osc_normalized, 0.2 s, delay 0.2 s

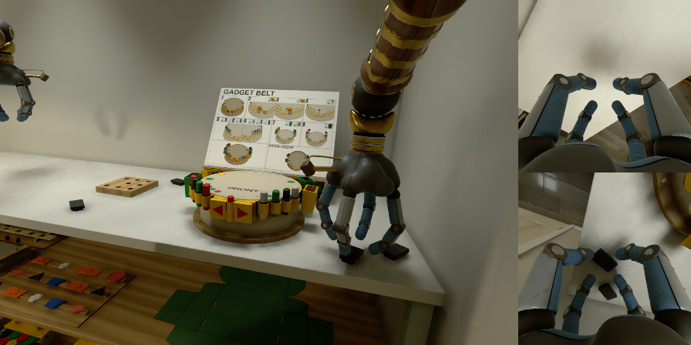R 399 -659 46, 0 0 -100, 90 -44 0, 61, tips 0 -41 179, 40 0 179, 0 40 179, -40 0 178. L 641 517 217, 0 0 -100, 0 -100 0, 50, tips 0 35 179, 34 0 178, 0 -35 179, -35 0 179. Base. Camera -138 -578 303, 95 21 -25, 23 -97 4

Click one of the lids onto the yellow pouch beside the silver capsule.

[0.001, 0.001, -0.052, 0.000, 0.000, 0.000, 0.43, 0.000, 0.017, 0.000, -0.024, 0.000, 0.000, 0.000, -0.025, 0.000, 0.019, -0.001, -0.001, 0.000, 0.000, 0.000, 0.000, 0.000, 0.000, 0.49, 0.000, 0.000, 0.000, 0.000, 0.000, 0.000, 0.000, 0.000, 0.000, 0.000, 0.000, 0.000, 0.000, 0.000, 0.000]
